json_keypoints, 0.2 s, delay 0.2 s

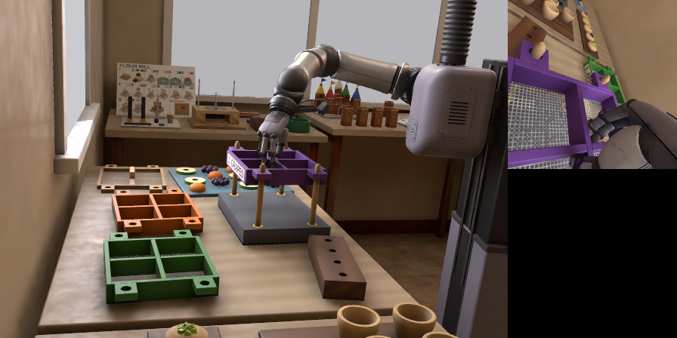R 463 178 141, -1 3 -100, 45 89 2, 18, tips 13 23 104, 20 54 106, 5 55 105, -8 37 47. Base. Camera 475 1317 420, 3 -97 -25, -100 -4 7
{"arm": {"points": [464.5, 175.4, 260.9, 454.1, 161.3, 140.7, 471.5, 195.6, 141.3], "thumb": [12.5, 23.2, 104.1], "index": [19.8, 53.8, 105.5], "middle": [4.9, 54.5, 105.1], "ring": [-8.3, 36.6, 47.0]}, "base": [0.0, 0.0, 0.000]}

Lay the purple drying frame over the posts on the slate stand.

{"arm": {"points": [463.9, 175.8, 198.7, 456.9, 168.4, 78.5, 467.5, 189.4, 78.9], "thumb": [13.9, 33.3, 101.4], "index": [19.5, 49.6, 104.4], "middle": [4.5, 49.6, 103.2], "ring": [-8.3, 36.7, 47.0]}, "base": [0.0, 0.1, 0.000]}
